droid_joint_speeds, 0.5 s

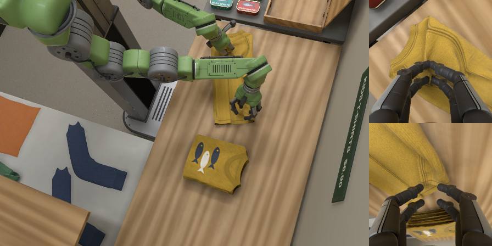R joints -19 16 48 22 24 -117 73, 548 -110 853, -8 -30 -95, 97 -26 0, 27, tips 19 -21 147, 18 22 146, -18 21 146, -18 -21 146. L joints -22 -23 27 101 121 122 -64, 395 153 839, 20 24 -95, 77 -64 0, 0, tips 18 3 147, 18 -5 148, -18 -8 146, -18 8 145. Torso joints 770. Base. Camera 657 -511 2052, -25 23 -94, 93 33 -17

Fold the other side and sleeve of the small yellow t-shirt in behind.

[0.00, 0.03, -0.10, 0.00, -0.06, 0.10, -0.04, 0.79, 0.000, 0.000, 0.000, 0.000, 0.000, 0.000, 0.000, 0.000, 0.000, 0.000, 0.000, 0.000, 0.00, 0.00, 0.00, 0.00, 0.00, 0.00, 0.00, 1.00, 0.000, 0.000, 0.000, 0.000, 0.000, 0.000, 0.000, 0.000, 0.000, 0.000, 0.000, 0.000, 0.000, 0.000, 0.000, 0.000]
